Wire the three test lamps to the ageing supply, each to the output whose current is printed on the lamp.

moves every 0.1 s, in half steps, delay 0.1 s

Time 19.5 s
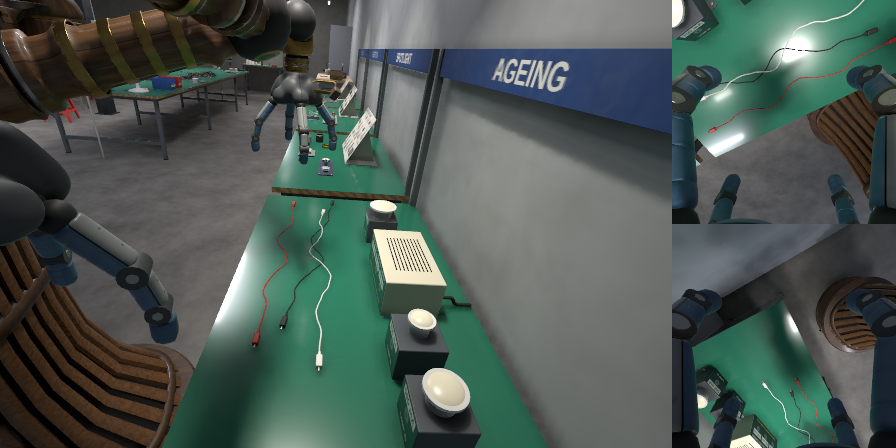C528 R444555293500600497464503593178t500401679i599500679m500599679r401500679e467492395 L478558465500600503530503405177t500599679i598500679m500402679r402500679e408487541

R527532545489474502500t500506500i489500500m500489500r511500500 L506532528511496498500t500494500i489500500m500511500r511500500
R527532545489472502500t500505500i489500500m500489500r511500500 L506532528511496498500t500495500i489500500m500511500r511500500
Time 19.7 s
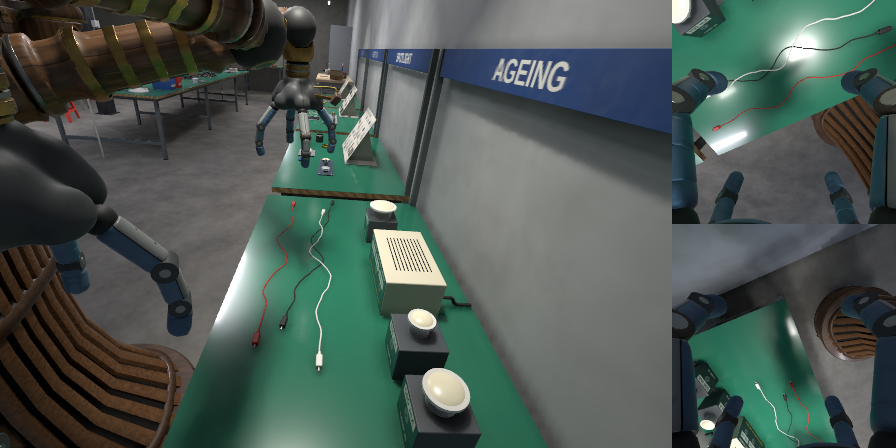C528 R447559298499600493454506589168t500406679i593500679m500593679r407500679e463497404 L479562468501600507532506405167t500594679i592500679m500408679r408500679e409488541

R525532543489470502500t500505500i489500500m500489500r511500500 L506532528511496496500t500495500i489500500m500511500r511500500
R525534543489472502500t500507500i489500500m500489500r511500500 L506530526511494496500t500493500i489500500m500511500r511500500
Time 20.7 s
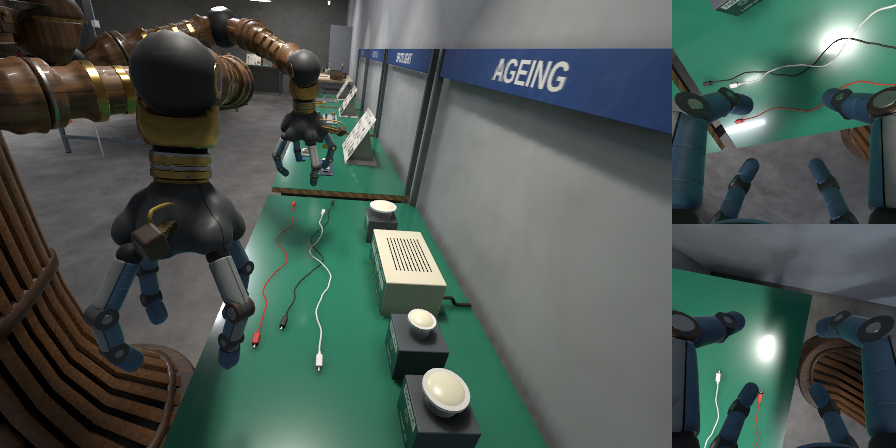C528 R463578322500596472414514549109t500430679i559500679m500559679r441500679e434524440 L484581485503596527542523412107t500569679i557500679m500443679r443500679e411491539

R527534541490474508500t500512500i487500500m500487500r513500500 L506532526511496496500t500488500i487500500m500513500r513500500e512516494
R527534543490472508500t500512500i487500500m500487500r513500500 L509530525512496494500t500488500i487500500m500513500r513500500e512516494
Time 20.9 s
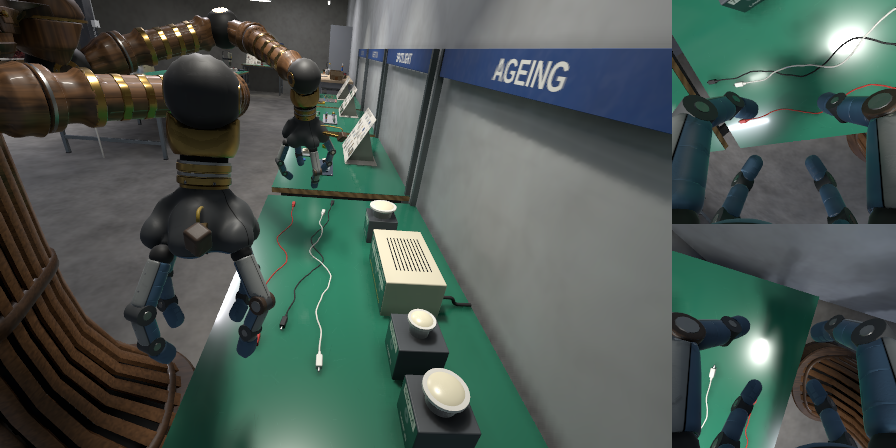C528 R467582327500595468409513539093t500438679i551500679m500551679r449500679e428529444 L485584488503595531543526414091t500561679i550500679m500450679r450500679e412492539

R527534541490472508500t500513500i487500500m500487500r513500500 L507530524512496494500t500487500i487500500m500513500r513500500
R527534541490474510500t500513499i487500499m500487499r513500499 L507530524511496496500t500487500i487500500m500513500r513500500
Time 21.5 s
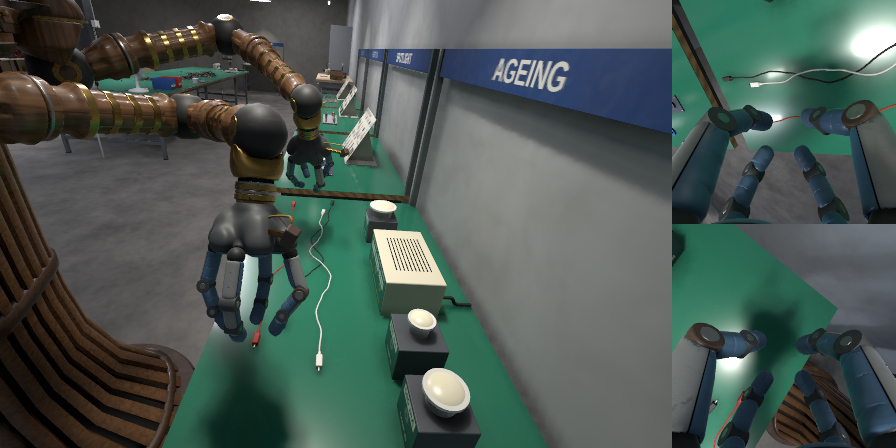C528 R476594341500590457400504508051t500462679i532500679m500533679r467500679e410543451 L488595498505590543549535420048t500536679i532500679m500468679r468500679e415496537

R527534541489474512500t500503499i494500498m500494498r506500498 L509530525512496494500t500494497i486500495m500514495r514500495
R527534543491474512500t500510495i481500492m500481492r519500492 L509532525512496494500t500498500i499500500m500501500r501500500
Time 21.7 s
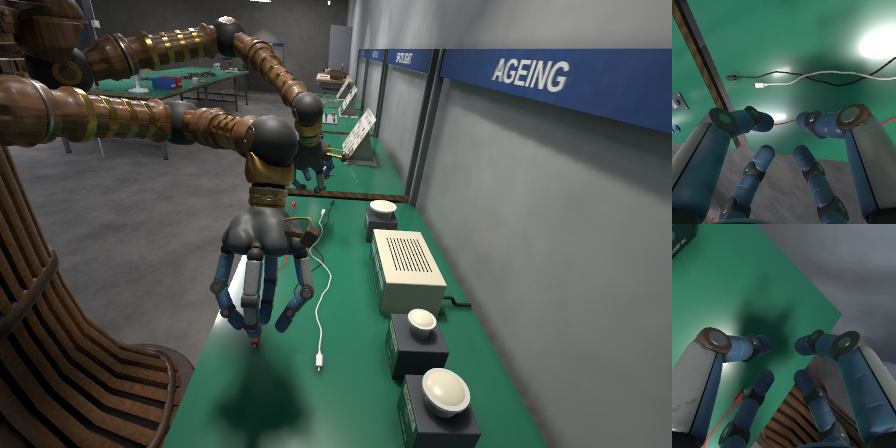C528 R480598346500588452400499498042t500468679i529500679m500530679r470500679e405548452 L489599501506588547551538422040t500533678i527500678m500473678r473500678e416498536

R527534541491474512500t500503500i499500500m500499500r501500500 L507532524511496496500t500497501i501500501
R525536541491476514500t500508497i491500496m500491496r509500496 L507532524511496496500m500495502r495500502
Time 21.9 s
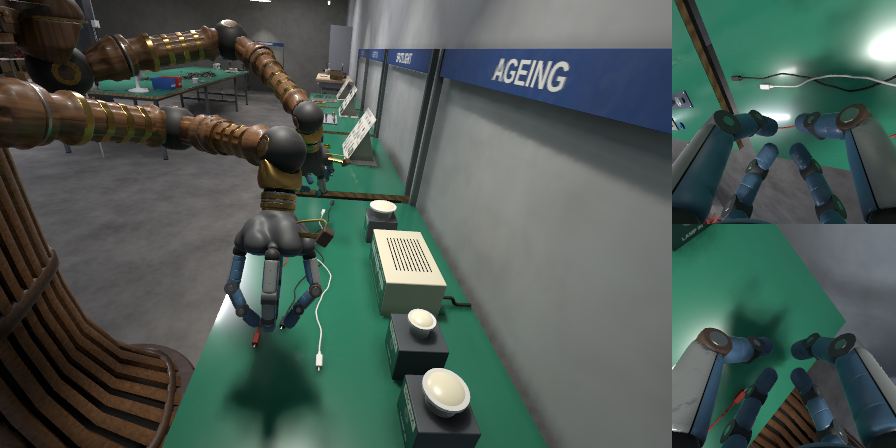C528 R483601351500586449401494488028t500472676i520500675m500520675r480500675e402551452 L490603504506586550553540425038t500531678i526500678m500474678r474500678e418500535

R525536541491476514500t500496503i509500504m500509504r491500504 L507530524512496494500t500497499i496500498m500505498r505500498
R527534541491476514500t500499500i501500500m500500501r500500501 L506530526510496494500t500499500i501500500m500499500r499500500
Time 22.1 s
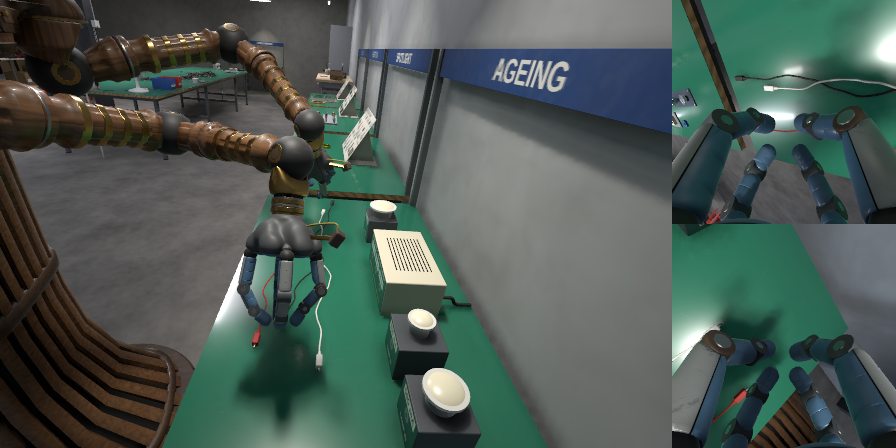C528 R486606356500584445403487480028t500474676i521500675m500521675r479500675e399554452 L491607507506584554555542428037t500529679i527500678m500473678r473500678e419502535

R527534541491476514500t500507497i490500495m500490495r510500495 L506530526510496494500
R527534541490476516500t500500501i504500502m500504502r496500502 L507532524512496494500t500500501
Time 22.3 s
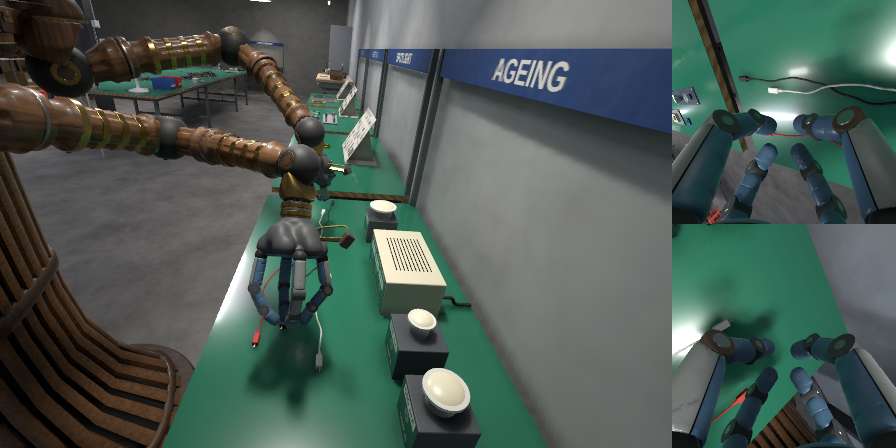C528 R489609361500581442406480472029t500473677i522500676m500522676r478500676e397557452 L492610511507582557557544430036t500529679i527500678m500473678r473500678e420504534

R527534541490476516500t500502500i498500500m500498499r502500499 L507532522512498494500
R527536541490478516500t500495504i511500505m500511505r489500505e500528490 L509530525512498494500
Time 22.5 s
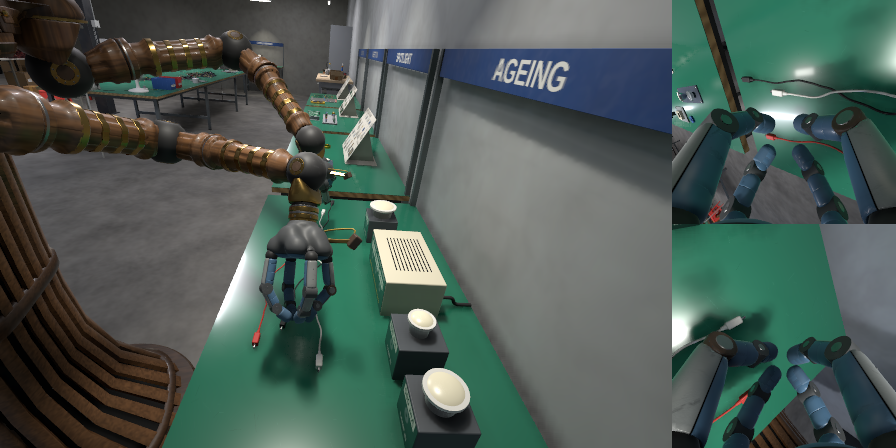C528 R492613365501579438411473464029t500474677i522500676m500522677r478500677e396560451 L493614514508579561558546433038t500529679i528500678m500472678r472500678e421507533

R527534541490478516500e505528489 L508530527511496496500
R527534541492478519500t500498501i506500502m500506502r494500502e509524488 L507532524509496496500
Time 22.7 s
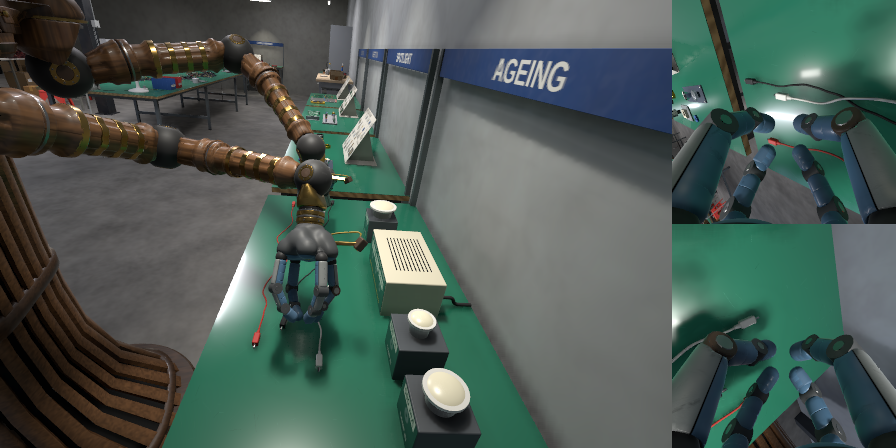C528 R495617370501576435416465458035t500472679i526500678m500526678r474500678e396563450 L494618517508576564560548436038t500529679i528500678m500471678r471500678e423509532

R526532539492480517500t500499500e513518489 L505530524510498494500
R523528532493482515500 L506526520510498494500
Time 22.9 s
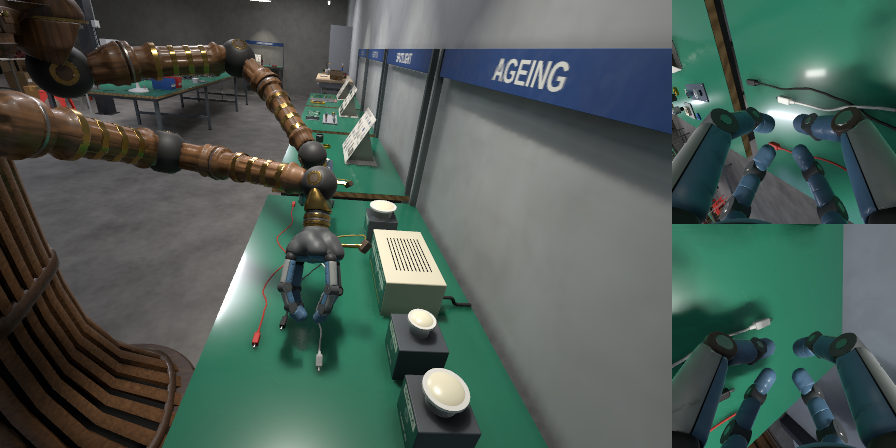C528 R499621375500573432422458453037t500472679i528500679m500528679r472500679e397565449 L495621520509574567562549438038t500529679i528500679m500471678r471500678e424512531

R517524524495486513500 L505520515507498496500
R512516519496490509500 L504512511505498497500
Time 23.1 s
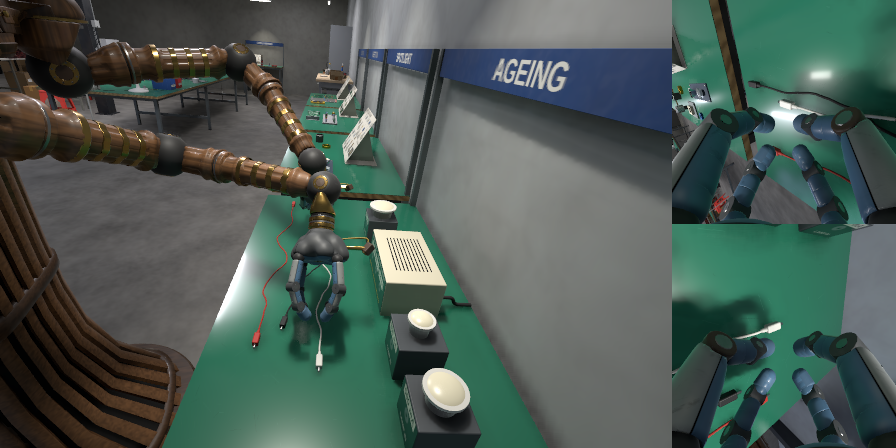C528 R501624378500572430427452451038t500471679i529500679m500529679r471500679e398566448 L496624522509572569563549440038t500529679i528500679m500471678r471500678e424514530

R507510512497494503500 L499508506
L498502501502500499500
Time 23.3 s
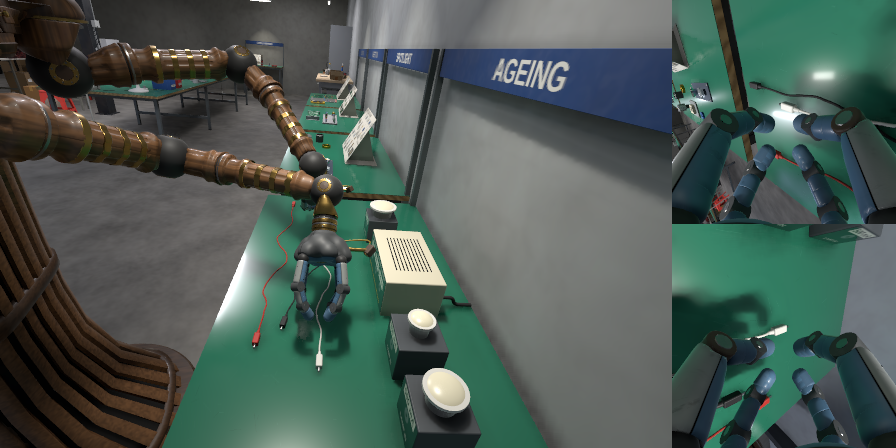C528 R502625380501570429430450450038t500471679i529500679m500529679r471500679e398567448 L496625523509571570564550441038t500529679i528500679m500471678r471500678e425515530

R499498498502498500500
R499498498 L499496496
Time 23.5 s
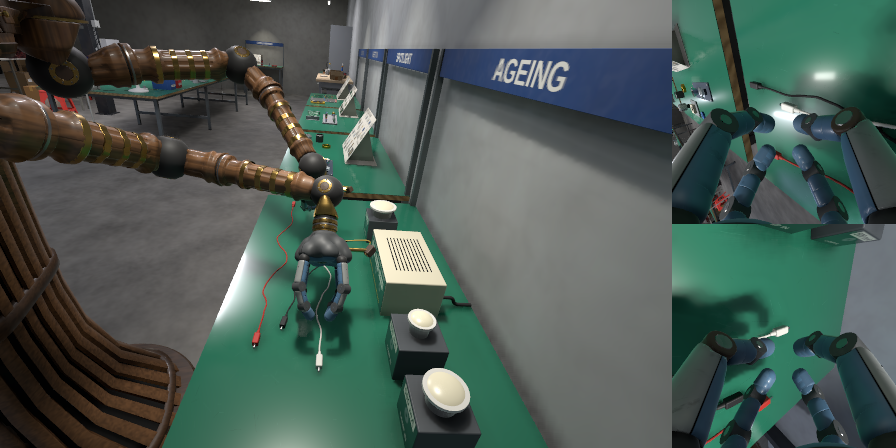C528 R502625380501571429430450449038t500471679i529500679m500529679r471500679e398567448 L496625524509571570564550441038t500529679i528500679m500471678r471500678e425515530

hold
hold
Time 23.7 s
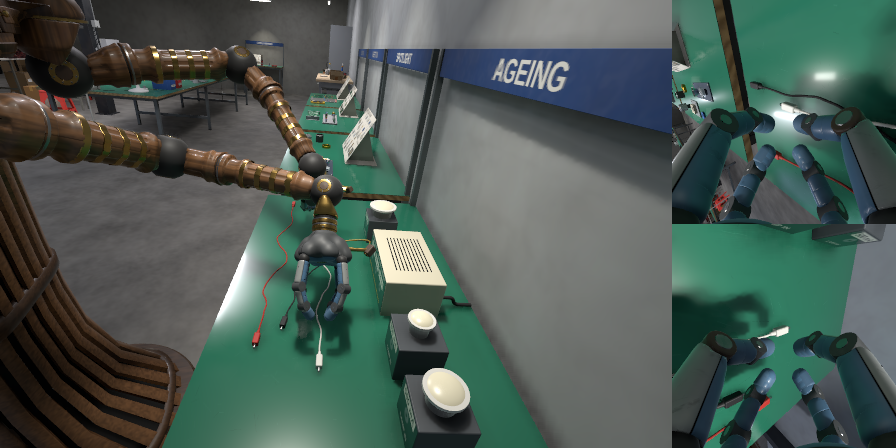C528 R502625380501571429430450449038t500471679i529500679m500529679r471500679e398567448 L496625523509571570564550441038t500529679i528500679m500471678r471500678e425515530

hold
R497498495 L499496496
hold
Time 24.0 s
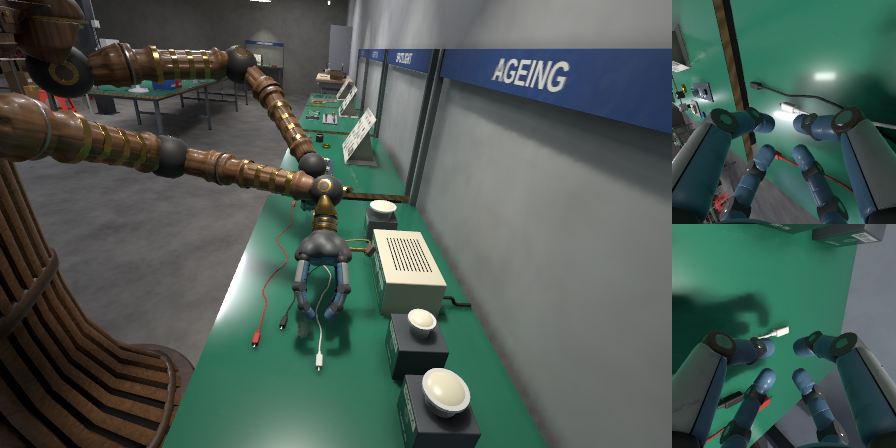C528 R502625379501571429430450449038t500471679i529500679m500529679r471500679e398567448 L496625523509571570564550441038t500529679i528500679m500471678r471500678e425515530

R499498498
hold
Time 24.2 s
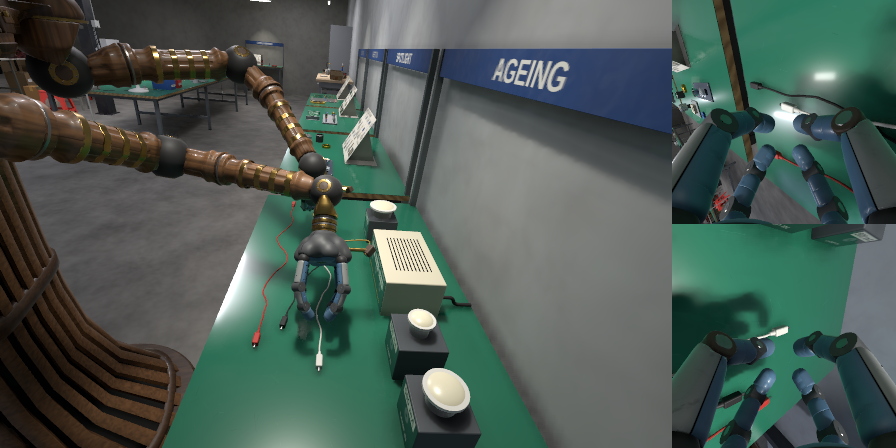C528 R502625379501571430430450449038t500471679i529500679m500529679r471500679e398567448 L496625523509571570564550441038t500529679i528500679m500471678r471500678e425515530

hold
R501508480 L500512510
R503520462500502500500 L503528523
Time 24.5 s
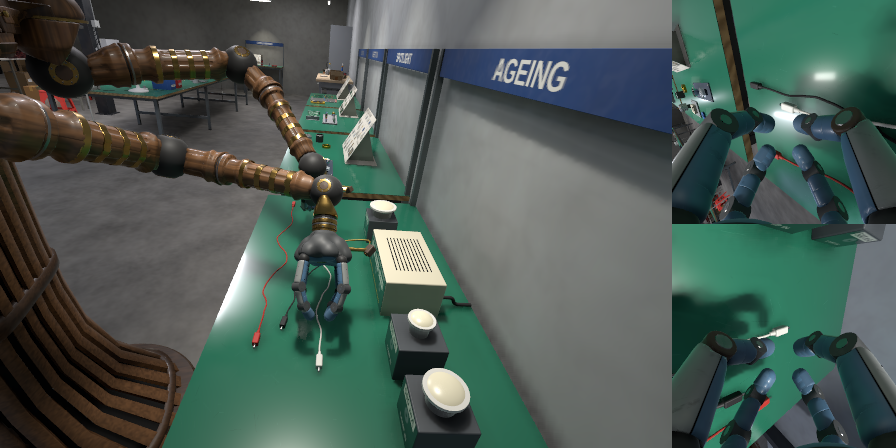C528 R502625378501571429430450449038t500471679i529500679m500529679r471500679e399567447 L496626524509571570564550441038t500529679i528500679m500471678r471500678e425516530

R506530448 L507542532
R507534442 L508548537
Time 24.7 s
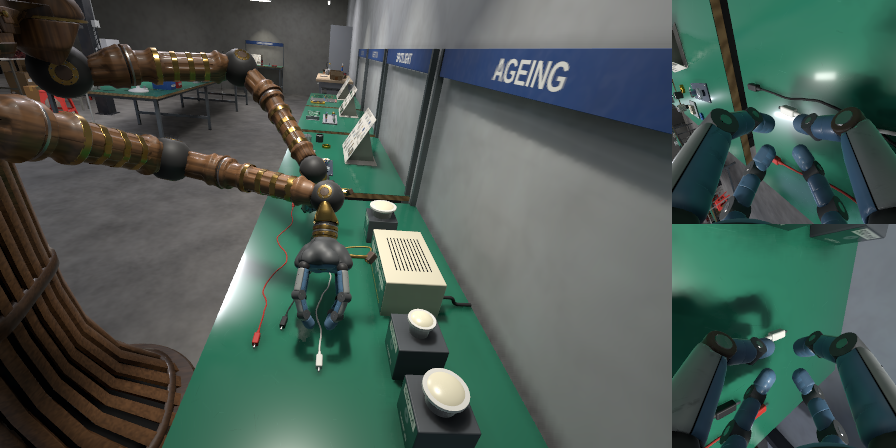C528 R503629373500571429430450449038t500471679i529500679m500529679r471500679e401569446 L497631528509571570564550441038t500529679i528500679m500471678r471500678e425519531

R504538448 L506542538
R499536461 L504528536
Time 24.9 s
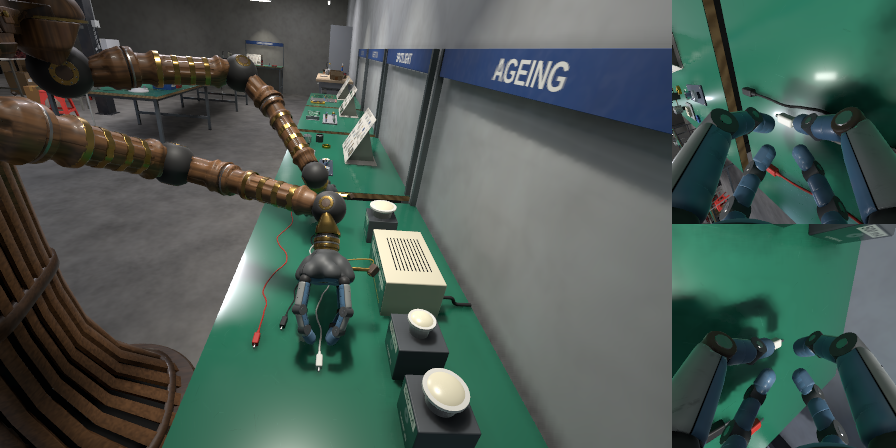C528 R504633367500571429430450450038t500471679i529500679m500529679r471500679e403571444 L498636533509571570564550442038t500529679i528500679m500471678r471500678e424522531

R497532477499500498500 L502514529
R499524487 L501502523
